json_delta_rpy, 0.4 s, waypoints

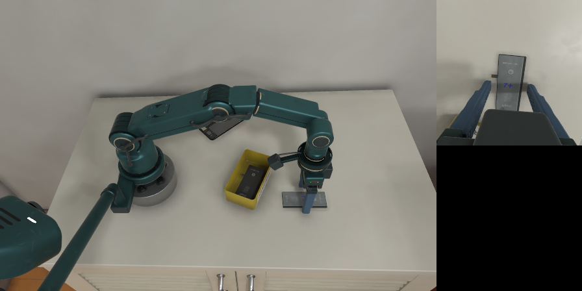R 400 -53 19, 0 0 -100, 0 -100 0, 61. Camera 267 -475 732, -9 63 -77, 100 5 -8

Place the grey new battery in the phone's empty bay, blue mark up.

{"arm": {"position": {"x": -0.8, "y": -0.4, "z": -6.3}, "rotation": {"roll": -0.1, "pitch": 0.0, "yaw": 0.5}}}
